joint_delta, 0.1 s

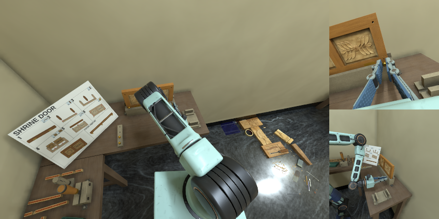R joints -32 89 -20 120 20 -106 -152, 552 59 88, 98 16 -8, 16 -99 0, 12. Torso joints 426. Base. Camera -6 133 794, 60 -2 -80, -3 -100 0

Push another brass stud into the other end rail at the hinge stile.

R487500489495508515512488 B500500500
